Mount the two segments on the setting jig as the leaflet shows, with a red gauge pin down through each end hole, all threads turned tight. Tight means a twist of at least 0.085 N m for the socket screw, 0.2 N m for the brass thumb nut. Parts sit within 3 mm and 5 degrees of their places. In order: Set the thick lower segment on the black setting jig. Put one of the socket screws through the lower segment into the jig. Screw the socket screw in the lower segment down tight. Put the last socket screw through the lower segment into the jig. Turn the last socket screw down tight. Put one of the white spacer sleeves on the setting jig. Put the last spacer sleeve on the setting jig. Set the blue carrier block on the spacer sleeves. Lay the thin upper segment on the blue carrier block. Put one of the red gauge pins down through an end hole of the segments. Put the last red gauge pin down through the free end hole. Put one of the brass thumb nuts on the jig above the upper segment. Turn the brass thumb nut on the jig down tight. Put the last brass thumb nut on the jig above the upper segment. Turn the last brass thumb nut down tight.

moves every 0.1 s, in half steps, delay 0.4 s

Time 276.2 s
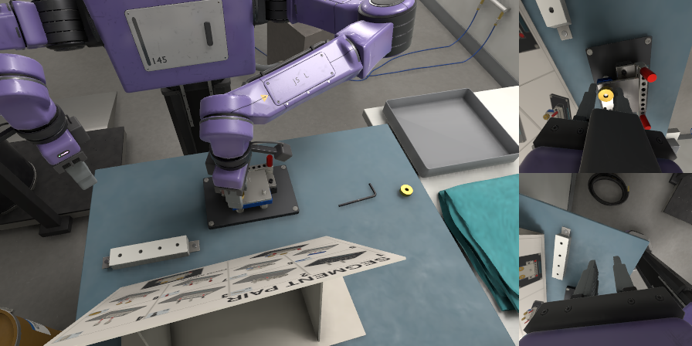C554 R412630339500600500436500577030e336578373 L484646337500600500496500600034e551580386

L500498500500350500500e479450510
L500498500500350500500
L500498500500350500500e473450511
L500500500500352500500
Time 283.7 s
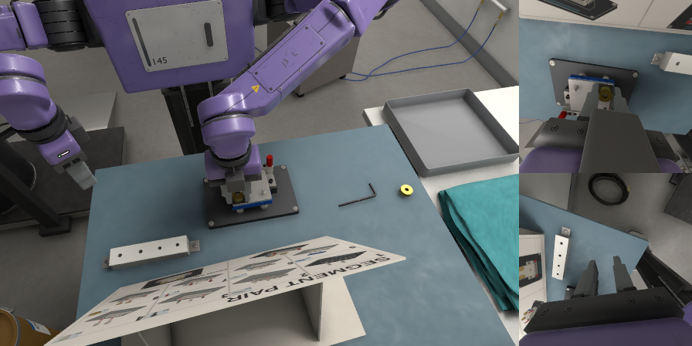C554 R412630339500600500436500577030e336579373 L484646337501600500402501519026e546567388

L502500500500650500500
L502500500500648500500e515554493
L502500498500648500500
L502500498500650500500e509552494
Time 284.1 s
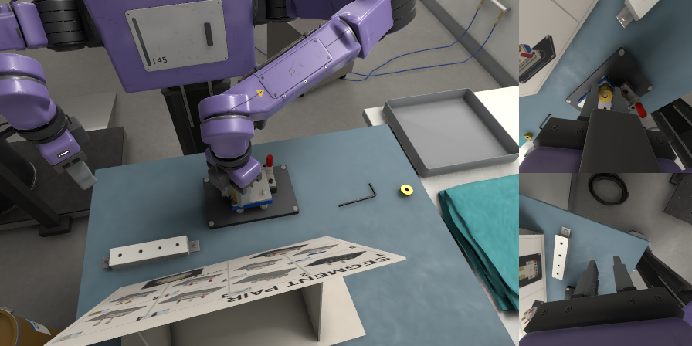C554 R412630339500600500436500577030e336579373 L484646337500600500454500589026e550576387

L502500498500650500500
L502500498500650500500e505554495
L502500498500648500500
L500500498500650500500e501554496
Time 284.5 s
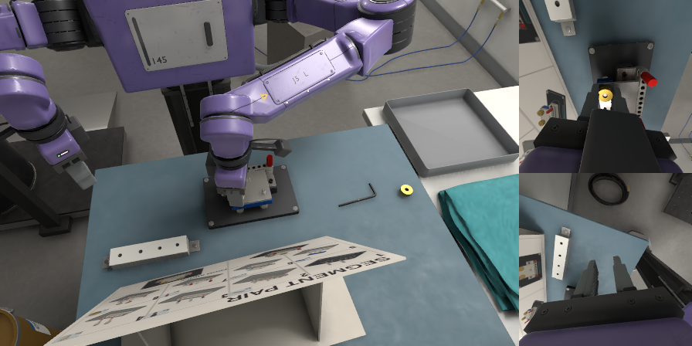C554 R412630339500600500436500577030e336578373 L484646337500600500540500591026e552585385

L500500498500650500500
L500500498500650500500e498552498
L500500498500650502500
L500500498500650502500e494554499
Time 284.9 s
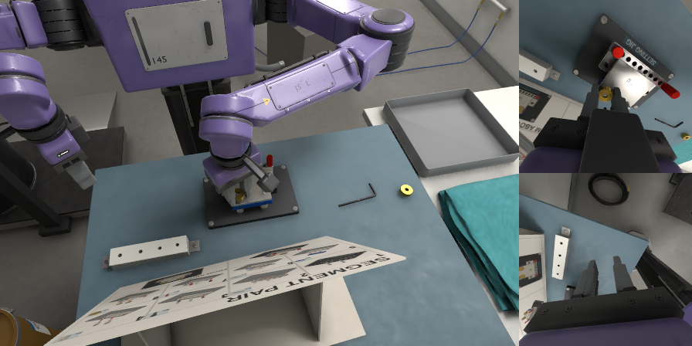C554 R412630339500600500436500577030e336578373 L484646337500600500597500526026e553593385

L500500498500650502500
L500500498500650500500e492550499
L500500498500642500500
L500500498500600500500
